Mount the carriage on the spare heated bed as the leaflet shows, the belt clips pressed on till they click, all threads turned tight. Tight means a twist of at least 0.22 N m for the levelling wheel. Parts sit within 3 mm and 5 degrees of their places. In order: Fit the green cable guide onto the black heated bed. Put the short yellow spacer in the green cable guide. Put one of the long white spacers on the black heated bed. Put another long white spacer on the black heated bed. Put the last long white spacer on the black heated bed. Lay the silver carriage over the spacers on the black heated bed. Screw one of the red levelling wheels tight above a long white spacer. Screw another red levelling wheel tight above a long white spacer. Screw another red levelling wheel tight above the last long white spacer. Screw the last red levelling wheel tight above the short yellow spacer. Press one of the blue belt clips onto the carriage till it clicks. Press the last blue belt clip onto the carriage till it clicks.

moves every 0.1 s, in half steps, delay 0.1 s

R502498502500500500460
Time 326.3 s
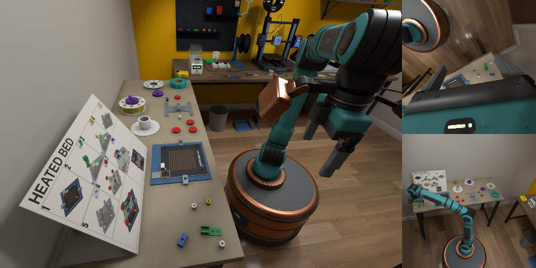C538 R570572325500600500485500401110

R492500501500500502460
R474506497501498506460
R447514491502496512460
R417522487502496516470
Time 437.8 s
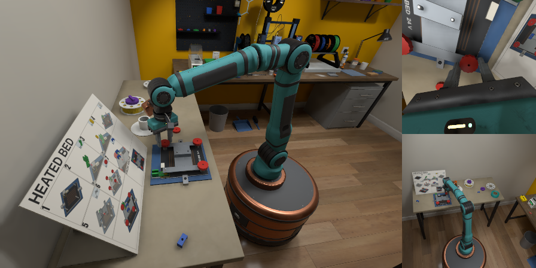C538 R470632399500600500419500442041

R502496502500610500500
R502496502500596500510
R502496502500538500507
R502496502500476500500
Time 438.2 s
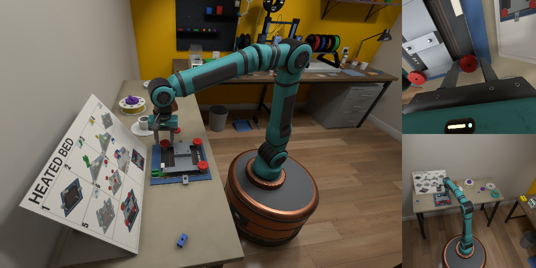C538 R470632399500600500400500497051

R502498500500422500500
R502498500500398500500
R502498500500388500500
R502498502500386500500
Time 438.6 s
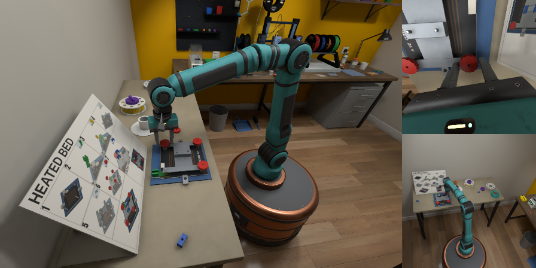C538 R470632399500600500409500459048

R502498502500390500500
R501496504500400500504
R490496517500430500500
R480498532500462502500
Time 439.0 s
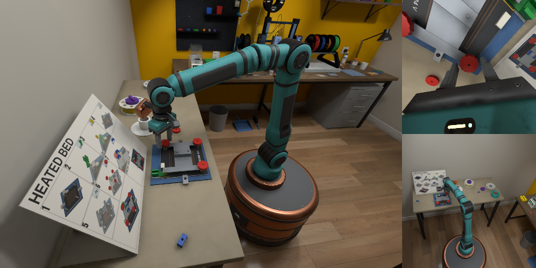C538 R470632399500600500443500418051

R478498545
R487498553
R504498559
R524498560
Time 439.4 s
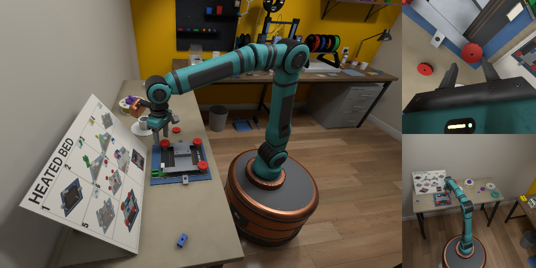C538 R466632404499600500458499409054

R543498544
R551498527
R558498506
R560498488
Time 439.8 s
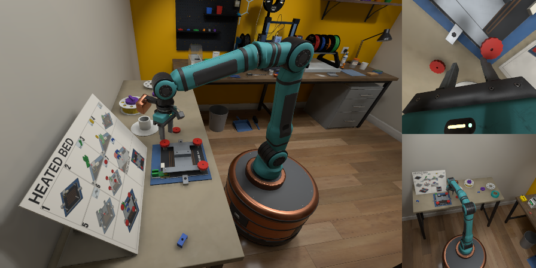C538 R471632413499600500457500410051

R556498473
R545498464
R528498453
R509498445
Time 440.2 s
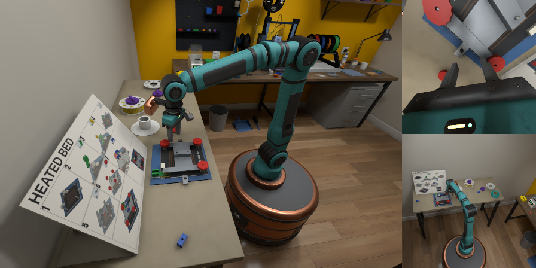C538 R480632410499600501458500409051

R487500444
R470500452
R458500470
R447500489
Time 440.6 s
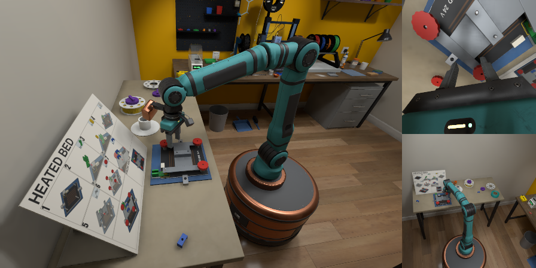C538 R479632401500600500459500409052

R442500508
R446498525
R457498537
R470498546
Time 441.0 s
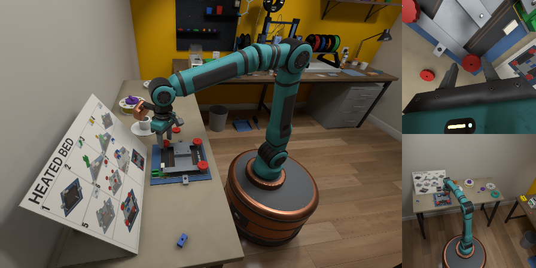C538 R469633401500600500458500409053

R489498555
R508498560
R531498555
R545498538
